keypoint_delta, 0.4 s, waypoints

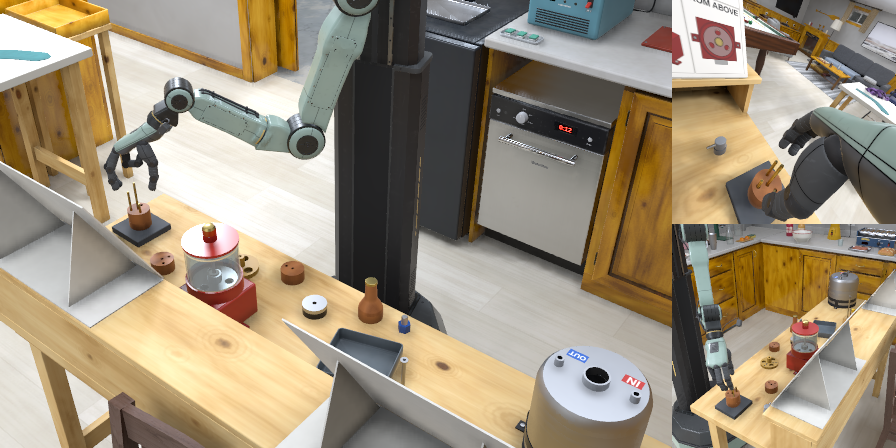R -520 1091 1735, -3 98 -21, -99 -1 10, 72, tips 19 11 149, 31 102 150, 8 102 150, -13 48 80. Base. Camera 1237, 0 58 82, 100 1 0

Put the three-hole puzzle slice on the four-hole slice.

R507465477506502518505502497t500500500i500500500m500500500r500500499 B500500500
